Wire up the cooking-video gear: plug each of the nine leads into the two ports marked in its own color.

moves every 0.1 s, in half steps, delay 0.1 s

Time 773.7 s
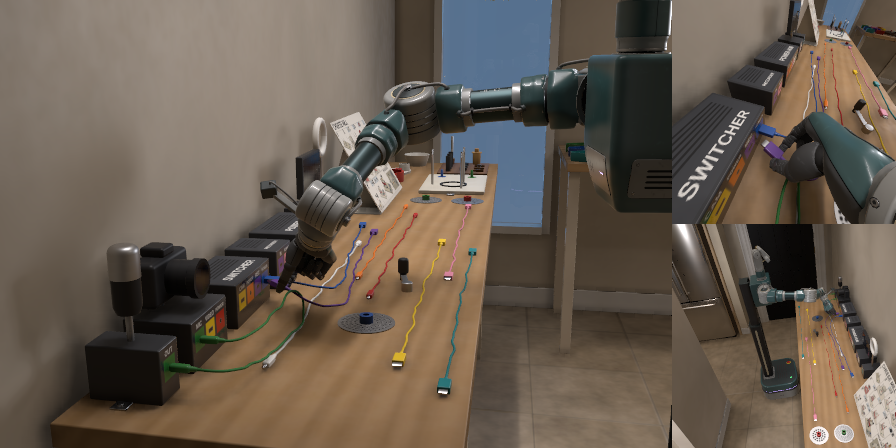C513 R476602562454588512527501596006t520532626i516559626m507545562r490543556l478542551e536528591

hold
R511498492
R519500482502498502500
R534502465503498504500
R547504450503498505500
R558502433502498510500
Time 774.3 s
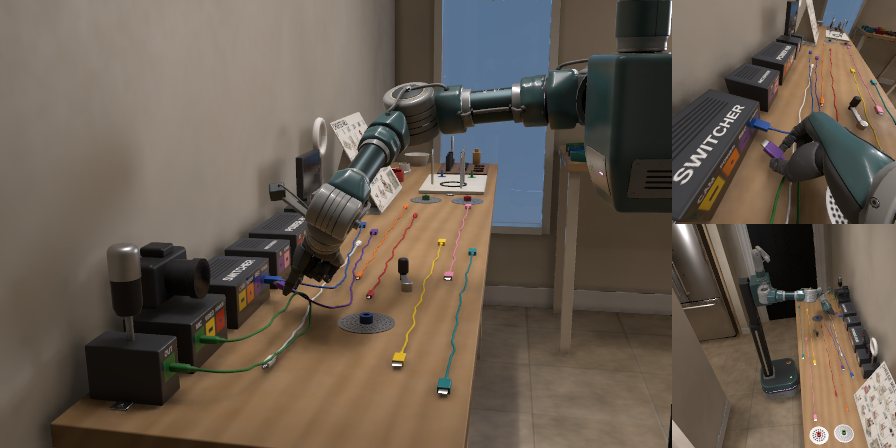C513 R481603558453587512526500597005t520532626i516560626m507545562r490543556l478542551e536529590

R564502424502498512500
R568504419502498510500
R566504420e487512445
R564504420500498500500e485496434
R562504420499498496500t497520493i503483494e485480425
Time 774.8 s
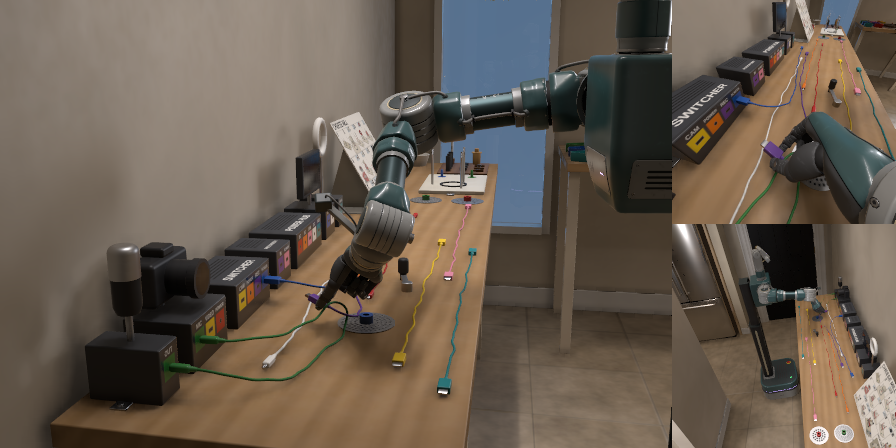C513 R496603540447584513524501597005t520532626i516560626m507545562r490543556l478542551e534532581

R557506429501498494500t497518494i503484495e489484435
R549510439499498494500
R537512458t500518494
R523508473e503528483
R512510487e504528499
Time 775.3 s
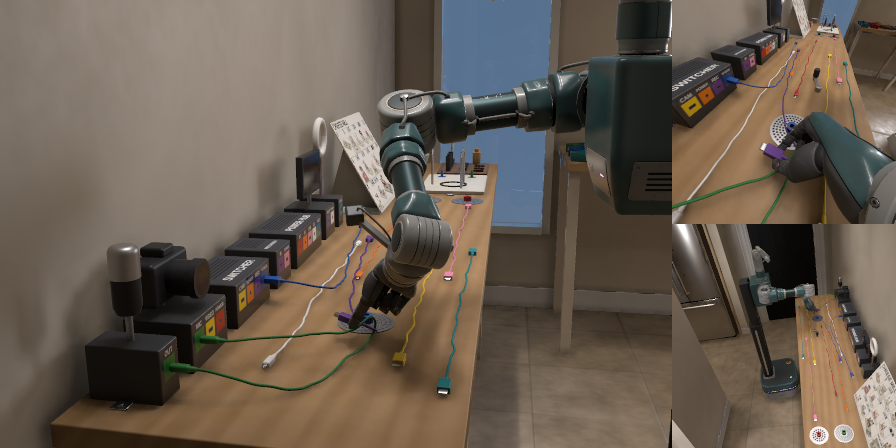C513 R508605525449585512523500597005t516533625i516561626m507545562r490543556l478542551e531531566

R507514495e505530503
R502518500e505528505
R502522500e506532501
R502520500e505522503
R502514500t501521493i502479492e504516497
